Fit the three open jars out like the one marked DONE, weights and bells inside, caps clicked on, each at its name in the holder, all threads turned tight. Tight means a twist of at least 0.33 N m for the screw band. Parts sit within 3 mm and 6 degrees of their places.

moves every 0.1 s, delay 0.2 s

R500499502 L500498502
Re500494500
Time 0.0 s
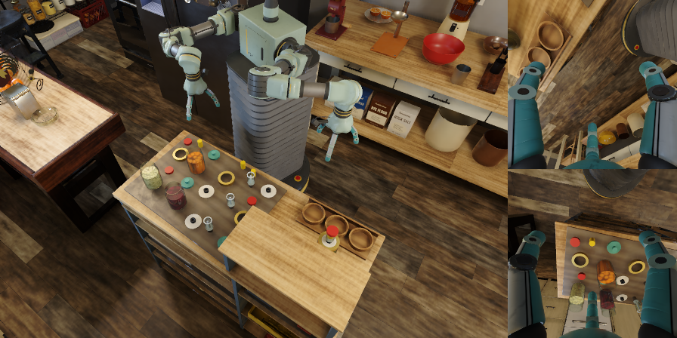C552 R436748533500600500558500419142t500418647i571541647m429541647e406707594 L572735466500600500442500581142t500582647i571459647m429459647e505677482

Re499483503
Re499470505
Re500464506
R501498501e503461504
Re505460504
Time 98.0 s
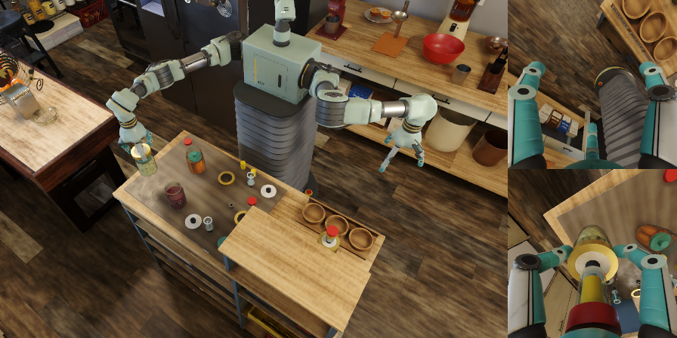C552 R386745467500600500600500498067t500459646i536521646m464521646e403708533 L625735447500600500423500436142t500582647i571459647m429459647e557671442

R501449502
R501459503
R502470502
R501481503t500529490i465478483
hold
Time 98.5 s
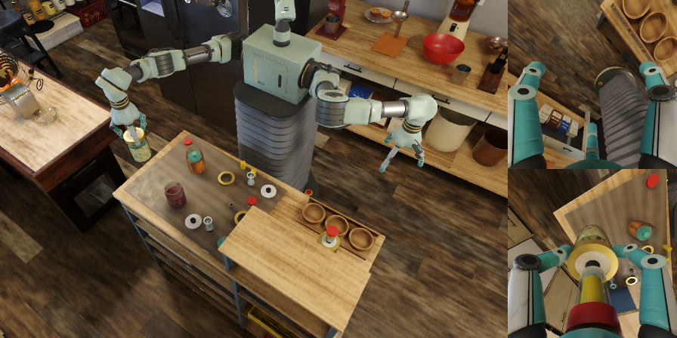C552 R386724467500600500600500498067t500459646i536521646m464521646e408691530 L625735447500600500423500436142t500582647i571459647m429459647e557671442

hold
hold
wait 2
R502497504
R503497505
hold
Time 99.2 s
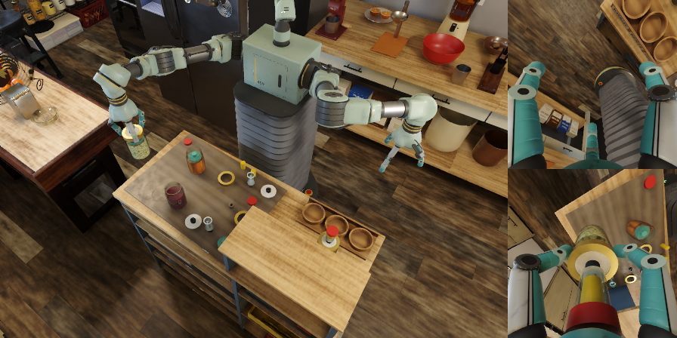C552 R386721467500600500600500498067t500459646i536521646m464521646e410688529 L625735447500600500423500436142t500582647i571459647m429459647e557671442

hold
hold
hold
B500502503
Rm535477483 B501512515
B503526533
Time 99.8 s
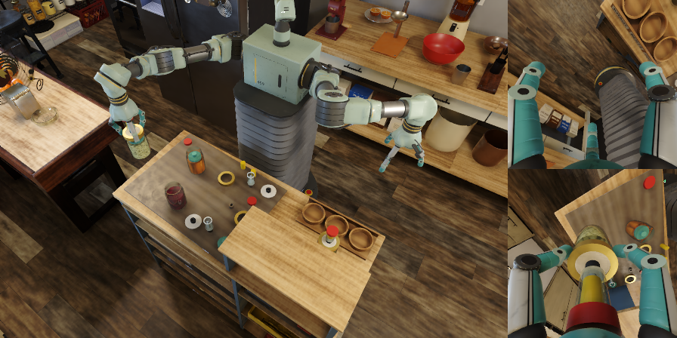C552 R386721467500600500600500498067t500459646i536521646m464521646e409688530 L625735447500600500423500436142t500582647i571459647m429459647e557671442

B504540550
B505549561
B504552564
B504548559
B503538546
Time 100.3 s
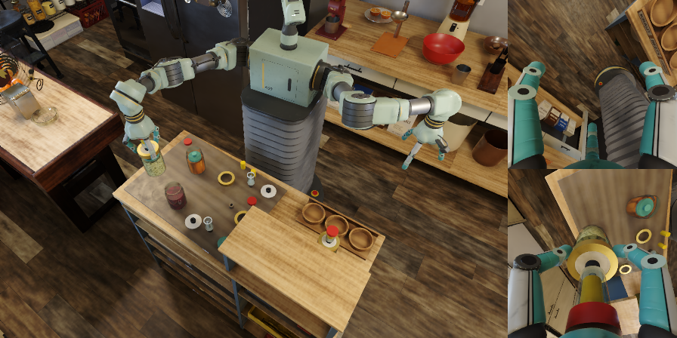C552 R410722442500600500599500511067t500459646i536521646m464521646e426688505 L650734451500600500432500427142t500582647i571459647m429459647e584671437

B502523528
B502510514
B505511518
B510523534
B515538551
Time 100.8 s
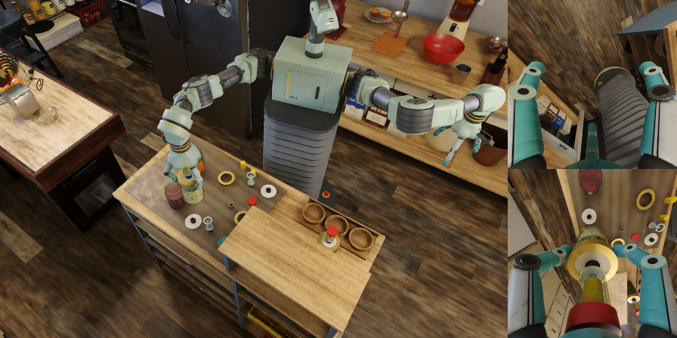C552 R444721416499600500597501525067t500459646i536521646m464521646e447688482 L679735459499600500443499418142t500582647i571459647m429459647e612670436

B517546562
B518549565
B516544559
B513534545
B507519526
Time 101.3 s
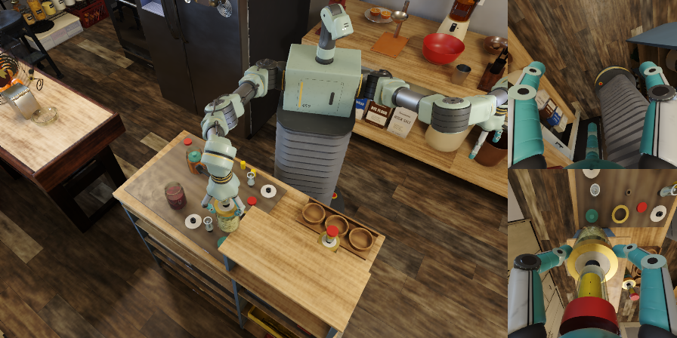C552 R483722385500600501591500541067t500459646i536521646m464521646e477688452 L708736468499600501458500409142t500582647i571459647m429459647e648672436

hold
hold
hold
R506497501
hold
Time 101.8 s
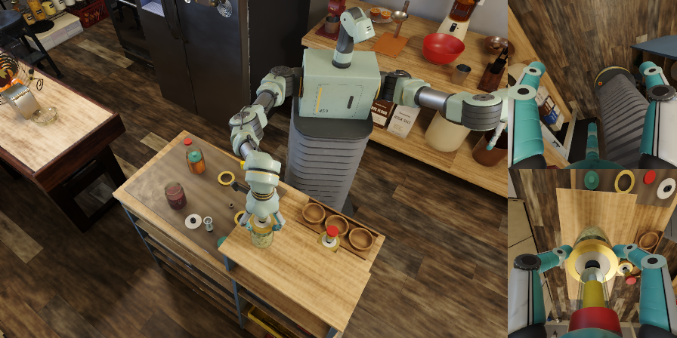C552 R502721375500600500587500549067t500459646i536521646m464521646e490688440 L719734478500600499466499406142t500582647i571459647m429459647e662670438

hold
hold
hold
hold
hold
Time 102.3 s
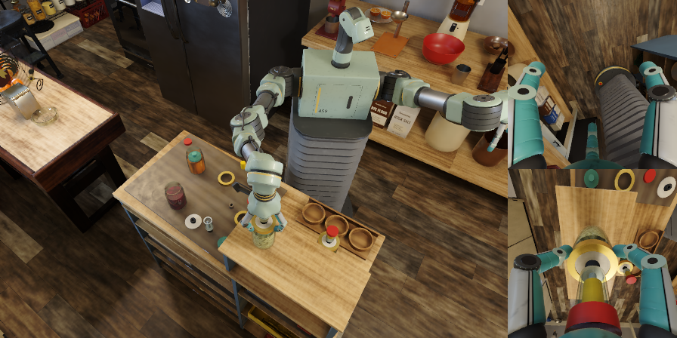C552 R505721374499600500587500549067t500459646i536521646m464521646e492688440 L721735477499600500466500406142t500582647i571459647m429459647e664671438

hold
R502497502i465478483m535476482
R501497503
hold
hold
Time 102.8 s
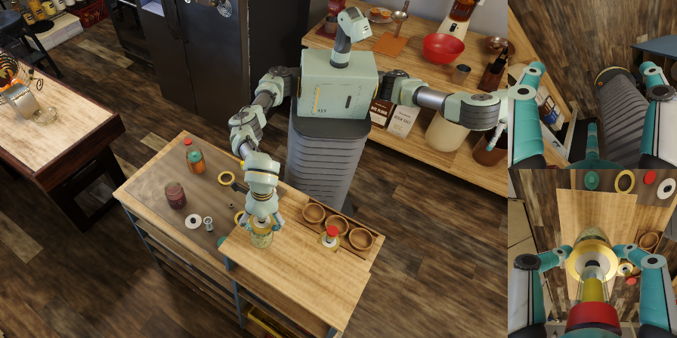C552 R503721375500600500587500549067t500459646i536521646m464521646e491688440 L720735477500600500466500406142t500582647i571459647m429459647e663671438

hold
R504494505500499500500
R511493506500498500500
R521491508500496500500e507493500
R530491510499494500500e507494498
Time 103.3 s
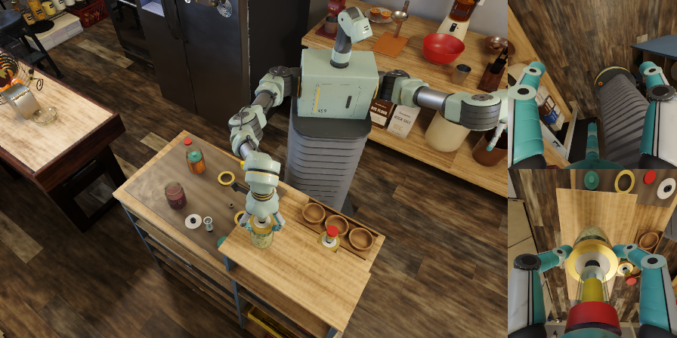C552 R503722375500600500587500549067t500459646i536521646m464521646e491688440 L720735477500600500466500406142t500582647i571459647m429459647e663671438

R541491512499492500500e510494498
R549492514500490499500e515496496
R557493515500489499500e520493495
R561494516500488499500e524490495
R564495517500488500500e528491495
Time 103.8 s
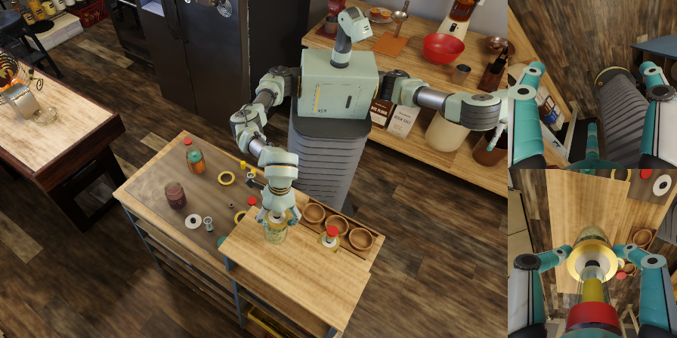C552 R517719378500600500582501557067t500459646i536521646m464521646e493686440 L720735477500600500466500406142t500582647i571459647m429459647e663671438

R565495517500487500500e534493493
R564495517500487500500e537496492
R564496517500487500500e541498492
R564497517500487499500e542499493
R564498517500487499500
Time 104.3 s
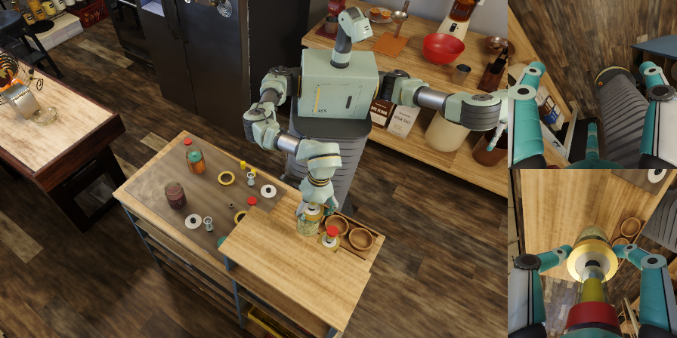C552 R543718384499600500571501570067t500459646i536521646m464521646e503682438 L720735477500600500466500406142t500582647i571459647m429459647e663671438

R563500517500487499500
R562504517500488500500
R560513516500489500500
R557523515500489500500
R551534514500490499500
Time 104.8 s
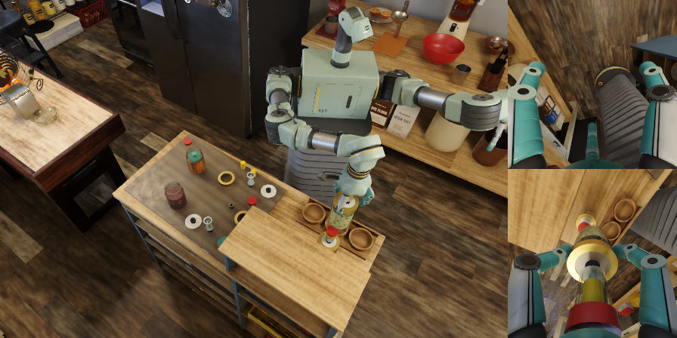C552 R570719391500600500557500582067t500459646i536521646m464521646e520682436 L720735477500600500466500406142t500582647i571459647m429459647e663671438

R545542513500491499500
R537548511500492499500
R532552509499493500500
R524554508499495500500
R518552506499496500500
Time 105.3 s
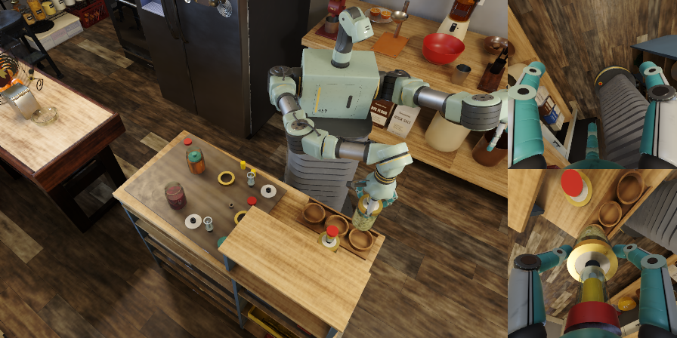C552 R592734396500600501544500590067t500459646i536521646m464521646e535693434 L720735477500600500466500406142t500582647i571459647m429459647e663671438

R511546505
R506539504
R503529503
R500520503
R499510502
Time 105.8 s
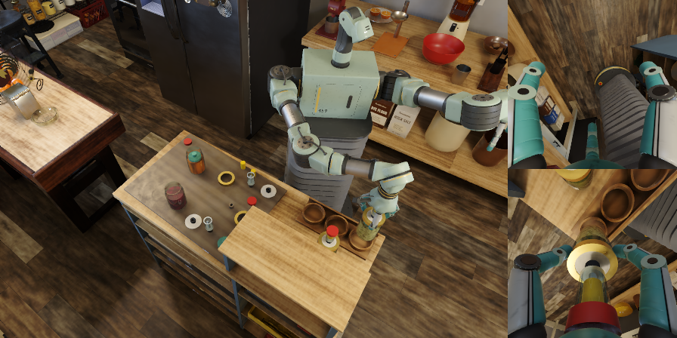C552 R600757397500600500539500592067t500459646i536521646m464521646e540709434 L720735477500600500466500406142t500582647i571459647m429459647e663671438

R499503502
R499498502
Rt500529491i466477483
hold
hold
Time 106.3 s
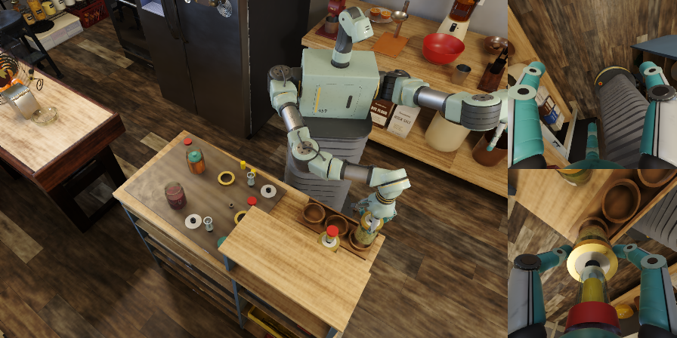C552 R600763398500600500539500592067t500459646i536521646m464521646e540714434 L720735477500600500466500406142t500582647i571459647m429459647e663671438

hold
hold
R498496500
hold
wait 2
R498496502
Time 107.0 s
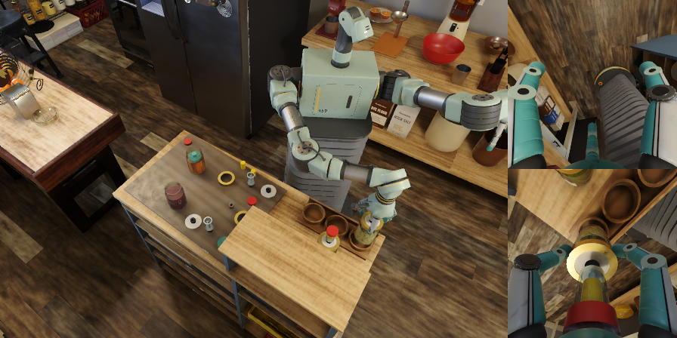C552 R600763397500600500539500592067t500458646i536520646m464521646e540714434 L720735477500600500466500406142t500582647i571459647m429459647e663671438

R497498502
R496500502
R495502503
R495503503
R495503503
R496503502
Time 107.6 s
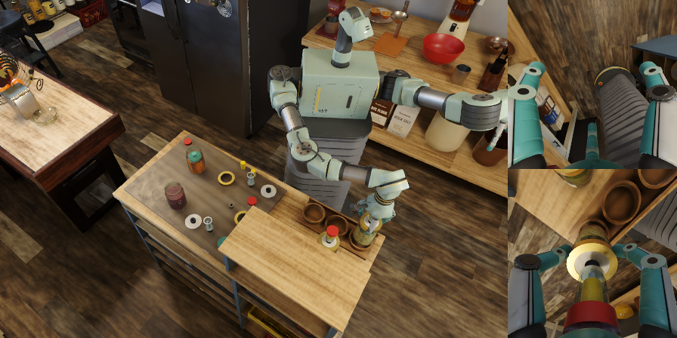C552 R599764397500600500539500592067t500458646i536520646m464521646e539714434 L720735477500600500466500406142t500582647i571459647m429459647e663671438

R497503502
R498503502
R499503502
R499503502
R499504502
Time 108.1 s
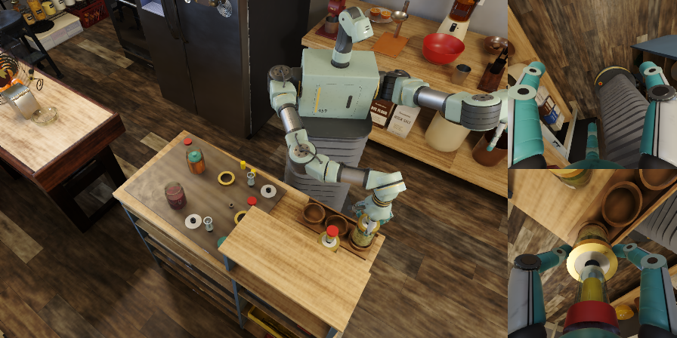C552 R598767397500600500539500592067t500458646i536520646m464521646e538717434 L720735477500600500466500406142t500582647i571459647m429459647e663671438

R499504502
R499504502
R499503501
R499503501
R499503502t500530490i465478483m534476482
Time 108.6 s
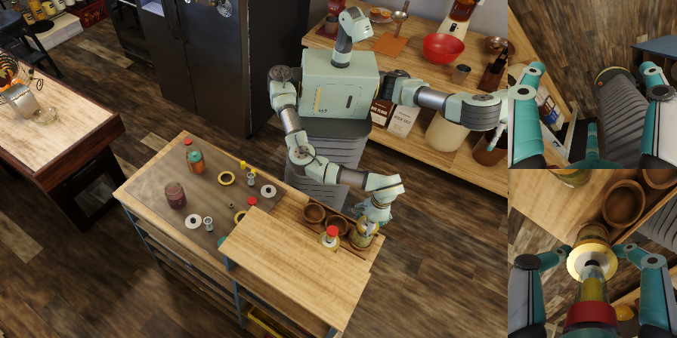C552 R598770398500600500539500592067t500458646i536520646m464521646e538719434 L720735477500600500466500406142t500582647i571459647m429459647e663671438

R499504502
R499504502
R498503502
hold
hold
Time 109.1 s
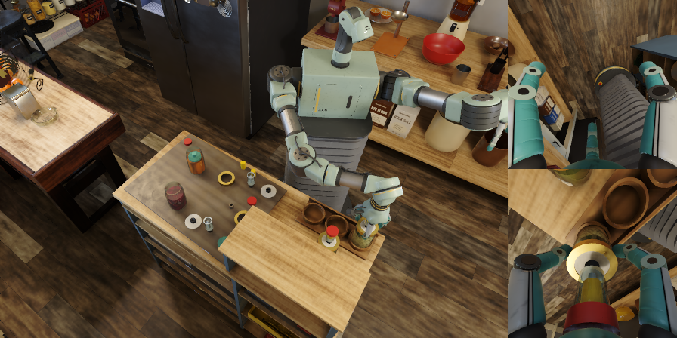C552 R599773397500600500539500592067t500458646i536520646m464520646e538721434 L720735477500600500466500406142t500582647i571459647m429459647e663671438

R499497501
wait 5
R498499502t500522494i475484490m526483490
R498498502t500506499i492495499m508495499
Rt500499500i501500500m499500500
Rt500498500i502501500m498501500
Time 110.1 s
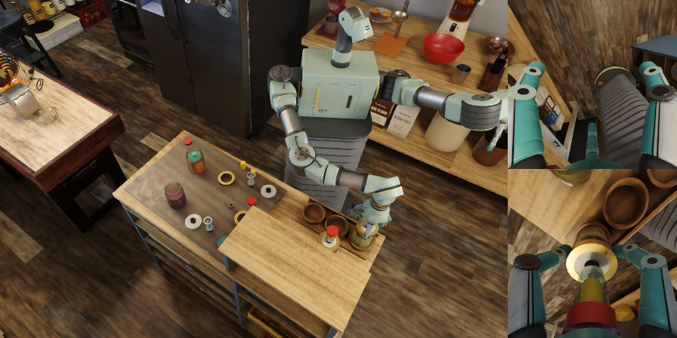C552 R599773398500600500539500592067t500457646i536520646m463520646e538721434 L720735477500600500466500406142t500582647i571459647m429459647e663671438

Rt500497500i503501500m498501500
R499497501t500496500i504502500m497502500
R499493501t500494500i506504500m495504500
R499488501t500496500
R499481502
R499474502m499501500
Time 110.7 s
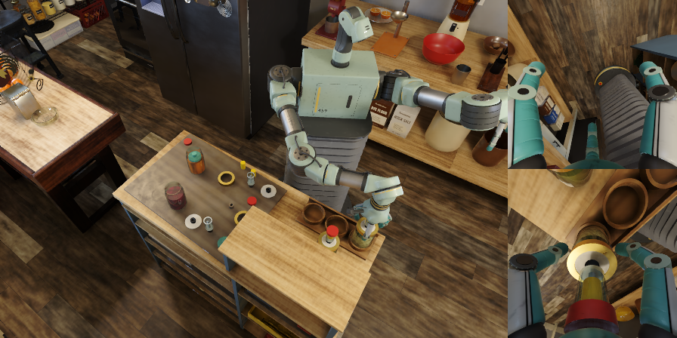C552 R598772397500600500539500592081t500450646i542524646m458524646e538721434 L720735477500600500466500406142t500582647i571459647m429459647e663671438

R499466502
R499460502
R499458502
R499460502
R499465501
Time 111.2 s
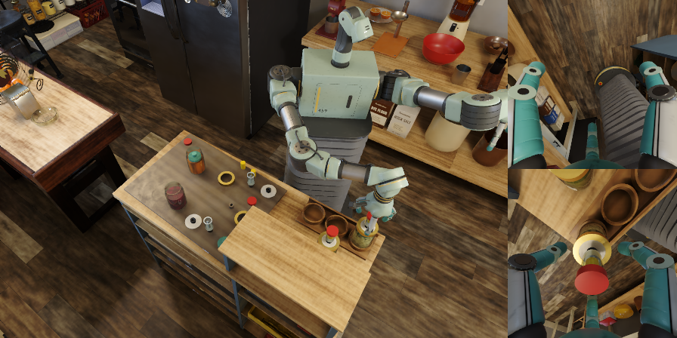C552 R598760398500600500539500592085t500450646i544525646m456525646e538713433 L720735477500600500466500406142t500582647i571459647m429459647e663671438

R499472501
R499481502
R499490502
hold
hold
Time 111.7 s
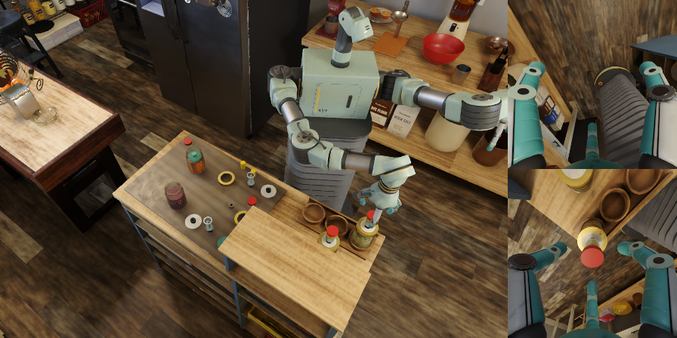C552 R598748397500600500539500592085t500449646i544525646m456525646e539703434 L720735477500600500466500406142t500582647i571459647m429459647e663671438

R499493502t500504500i496498500m504498500
R497489502t500512500i489494500m511494500
R490488502t500512500
R479492501500499500500t500512500i490494500m510494500
R466496501t500512500i490494500m510494500
R455498501t500512500i490494500m510494500
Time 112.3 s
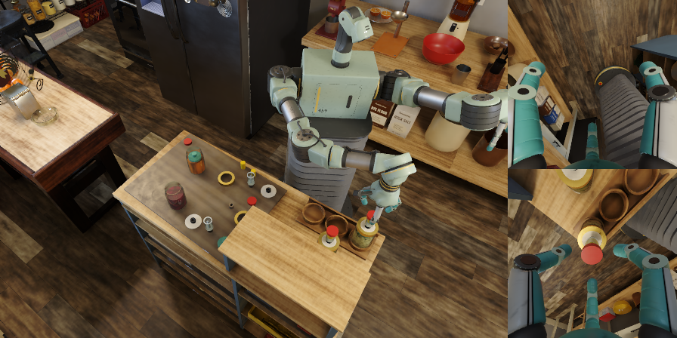C552 R598745398500600500539500592066t500459646i536521646m464521646e539701434 L720735477500600500466500406142t500582647i571459647m429459647e663671438

R445499500t500504500i493496500m507496500
R439499501t500507498i491495497m510495497
R434499501501499500500t500503500i498499500m502499500
R432498501t500506499i493496498m507496498
R431498501t500515494i482490491m518490491e446508508
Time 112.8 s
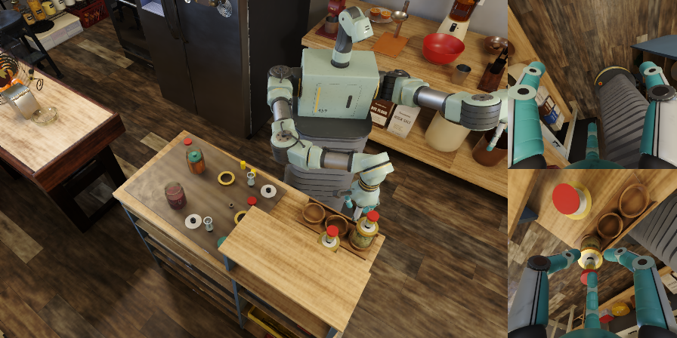C552 R580745397500600500539500592039t500472646i524514646m476514646e520701432 L720735477500600500466500406142t500582647i571459647m429459647e663671438

R431498501500499500500t500502499i497498499m503498499
R431499500t500495502i505503503m494503503
R431499500500499500500m489506506
R432499500
R432498501500499500500
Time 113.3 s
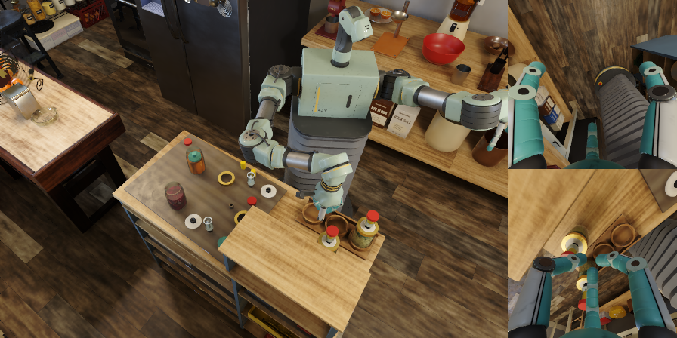C552 R552744396500600500537500593021t500480644i515509643m485509643e496703436 L720735477500600500466500406142t500582647i571459647m429459647e663671438

R432499501
R431499501500499501500
R431499501e466510520
R431499500500499501500e468506522
R431499500500499500500e470502522
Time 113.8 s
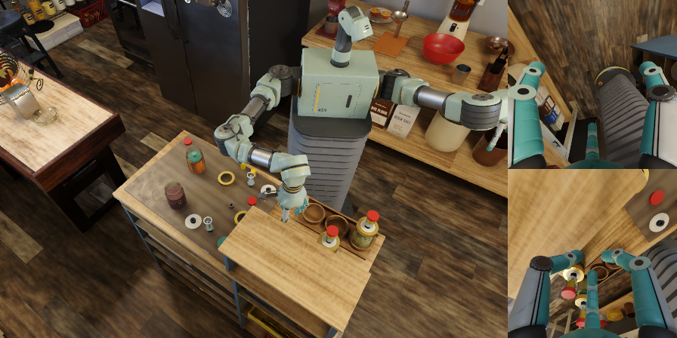C552 R523744396500600500536500593033t500475646i521512646m479512647e476705445 L720735477500600500466500406142t500582647i571459647m429459647e663671438

R431499500500499500500
R432499501500499500500
R432499501
R436505501500499500500
R441512501
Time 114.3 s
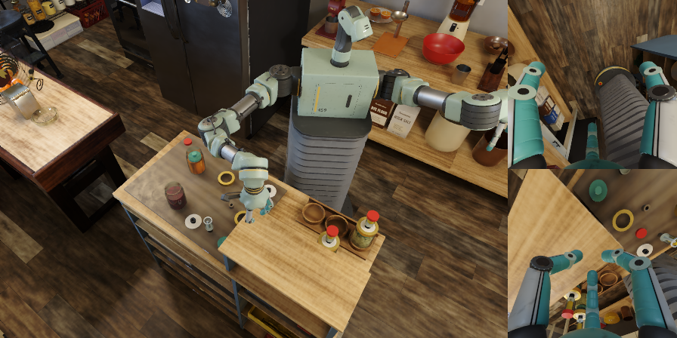C552 R495745395500600500535500594033t500475646i521512646m478512647e462706454 L720735477500600500466500406142t500582647i571459647m429459647e663671438

R450525501
R460535501
R474546501
R486553501
R495557501e505544504
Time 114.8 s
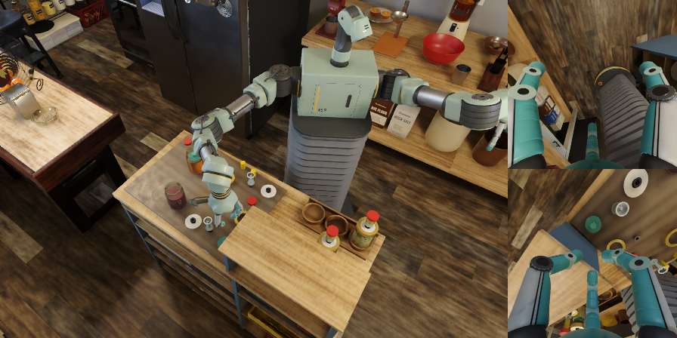C552 R471751395501600501534499594033t500475646i521512646m478512647e456713461 L720735477500600500466500406142t500582647i571459647m429459647e663671438

R499558501
R500552502
R500544502
R500532501
R501523501
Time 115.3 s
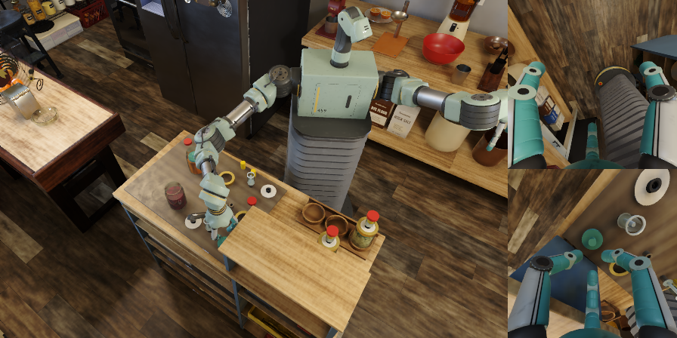C552 R468775395501600501534499594033t500475646i521512646m478512647e457729463 L720735477500600500466500406142t500582647i571459647m429459647e663671438

R501512501
hold
R500500501
hold
hold
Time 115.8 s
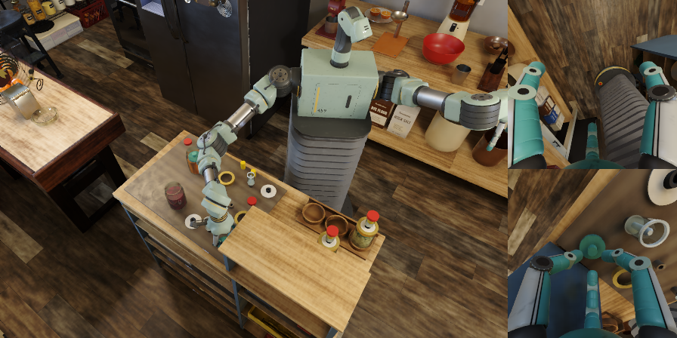C552 R468785395500600500534499594033t500475646i521512646m478512647e458735464 L720735477500600500466500406142t500582647i571459647m429459647e663671438

hold
hold
R501499501
R502499501
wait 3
R500505501
R500512502
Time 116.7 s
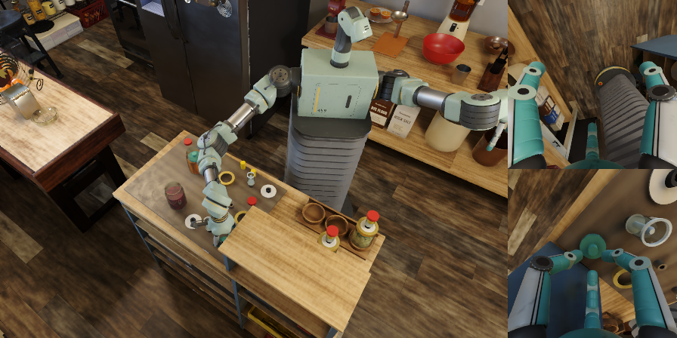C552 R468785395500600500534500594033t500475646i521512646m478512647e458735464 L720735477500600500466500406142t500582647i571459647m429459647e663671438

R500520502
R500523502
R500521501
R500517501
R500510501
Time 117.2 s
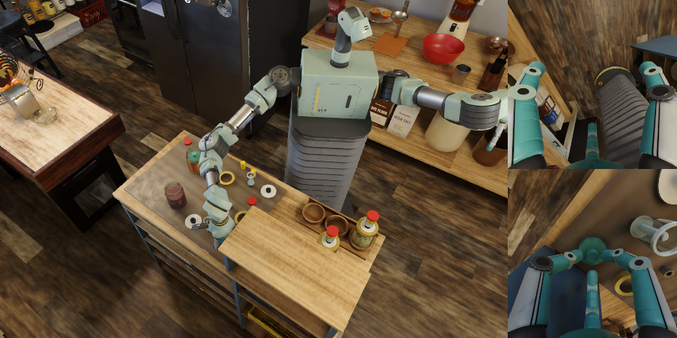C552 R468792395500600501534499594033t500475646i521512646m478512647e459738464 L720735477500600500466500406142t500582647i571459647m429459647e663671438

hold
hold
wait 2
Rt500505500i497498500m504497500
hold
Ri496498500m505497500
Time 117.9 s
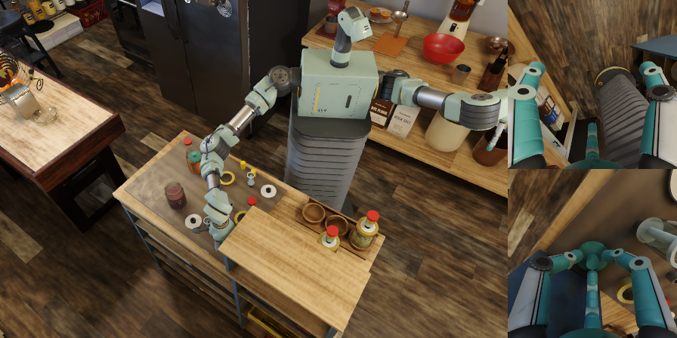C552 R468796395500600500534500594033t500475646i521512646m478512647e460741465 L720735477500600500466500406142t500582647i571459647m429459647e663671438

Rt500505500i496498500m505498500
Ri496498500m505498500
Rt500505500i496498500m505497500
Rt500505500i496498500m505497500
Rt500505500i499499500m501500499
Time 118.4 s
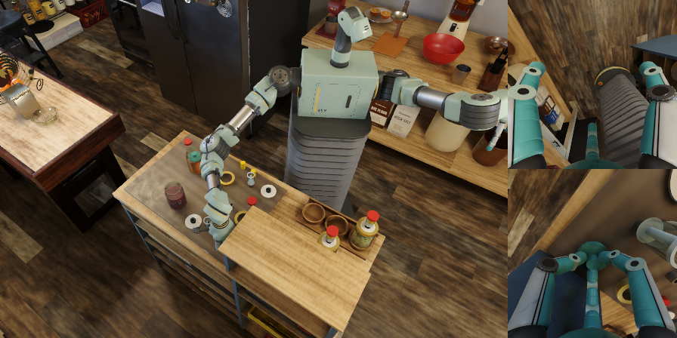C552 R468796395500600500534500594020t500482646i516509646m485509647e460741465 L720735477500600500466500406142t500582647i571459647m429459647e663671438

Rt500504498i495497497m507496496
Rt500508495i488493493m513492492
Rt500512493i483490490m518489489
Rt500508496i489494494m512493493
R501495501m512494494
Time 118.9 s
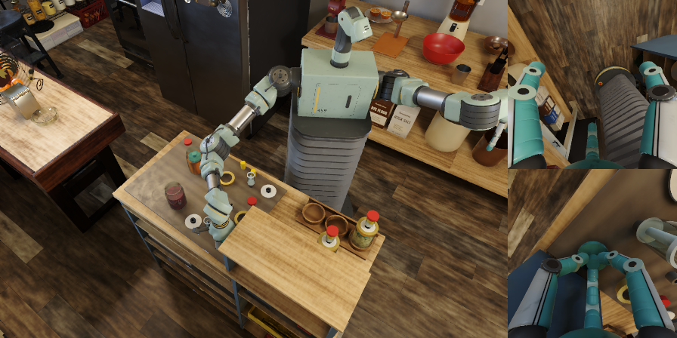C552 R468796395500600500534500594015t500485646i514508646m487508647e460741465 L720735477500600500466500406142t500582647i571459647m429459647e663671438

R501489501
R500480501
R500471501
R500461501
R500451501t500509496i488493494m514493493
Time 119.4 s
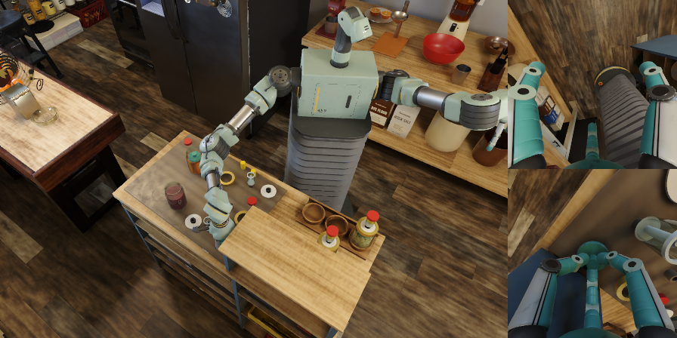C552 R468793395500600500534500594014t500485646i513508646m487507647e460739465 L720735477500600500466500406142t500582647i571459647m429459647e663671438

R500442501t500510495i487492493m515492492
R500436502t500511494i485491491m517491490
R501433501
R500433502
R500436501
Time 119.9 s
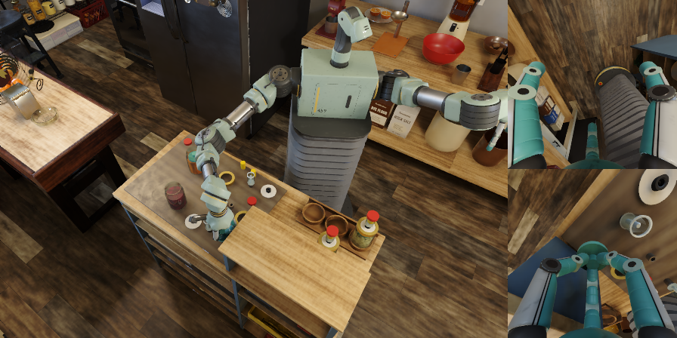C552 R468774395500600500534500594013t500486646i514508646m487507646e457728463 L720735477500600500466500406142t500582647i571459647m429459647e663671438

R500441502
R500450501500499500500
R500459501
R500471501e504476496
hold
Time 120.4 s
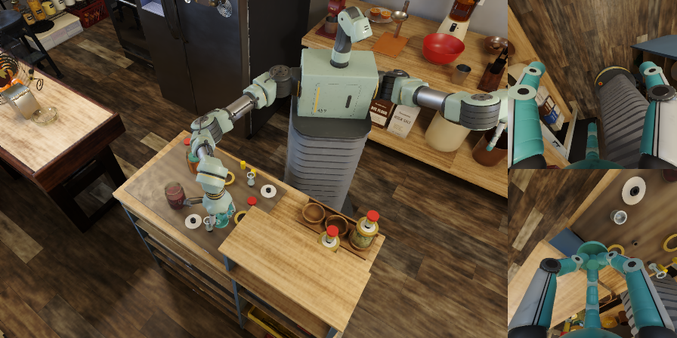C552 R468748395500600500534500594013t500486646i513508646m487507646e456711461 L720735477500600500466500406142t500582647i571459647m429459647e663671438

hold
R500497502
hold
hold
B500499499
B497494490
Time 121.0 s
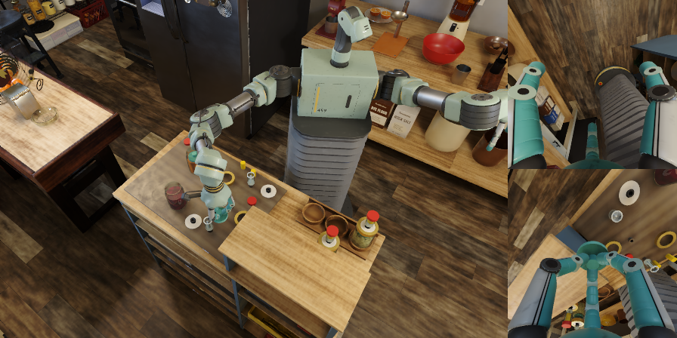C552 R468741395500600500533500594013t500486646i513508646m487507646e456705461 L720735477500600500466500406142t500582647i571459647m429459647e663671438

B493485473
B487475454
B483468441
B481465436
B483466439
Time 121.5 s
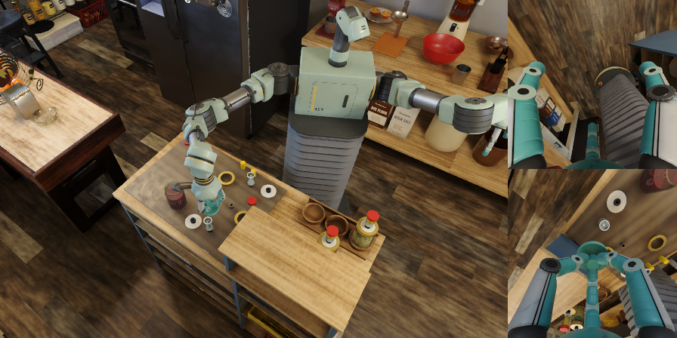C552 R456741404499600501539500592013t500486646i513508646m487507646e446705472 L713736470499600500460500409142t500582647i571459647m429459647e652671435

B486472449
B491481465
R508497496
hold
hold
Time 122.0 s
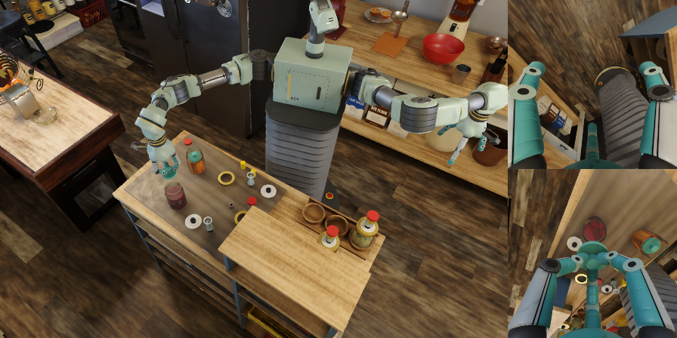C552 R417742442501600500556500583013t500486646i513508646m487507646e424705507 L682734457501600499443500418142t500582647i571459647m429459647e619671432

hold
hold
hold
hold
hold
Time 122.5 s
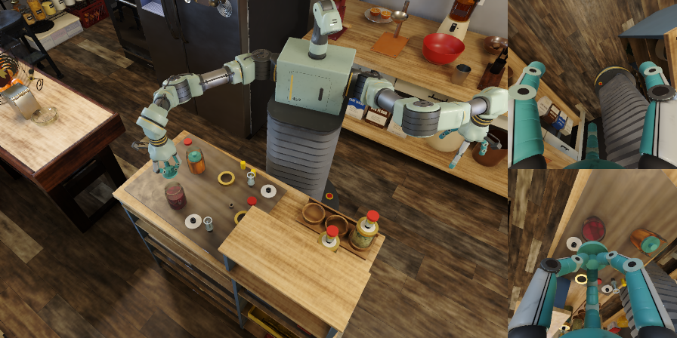C552 R419741441500600500557500582013t500486646i513508646m487507646e424705508 L684735455500600500443500418142t500582647i571459647m429459647e618671432

hold
hold
hold
Ri485492491m517492490
hold
